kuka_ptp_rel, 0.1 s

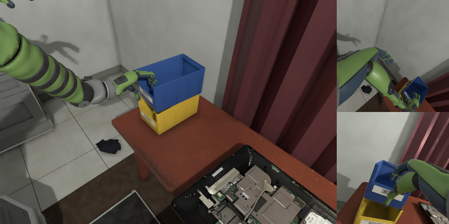R joints -19 71 -6 84 27 -51 -18, 852 -5 195, 62 7 -78, 78 -14 61, 61, tips 15 3 145, 23 79 144, 6 79 144. L joints -18 3 2 133 71 -40 1, 606 178 523, 69 -43 -58, -48 -87 6, 118, tips 15 27 141, 23 -110 144, 6 -110 144. Torso joints 285. Camera 533 -563 669, 45 58 -68, 78 -63 -1

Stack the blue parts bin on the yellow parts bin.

R: PTP_REL {A1 -1.04, A2 -2.40, A3 0.22, A4 3.89, A5 0.62, A6 -1.54, A7 0.14}
R: GRIP(62.7)
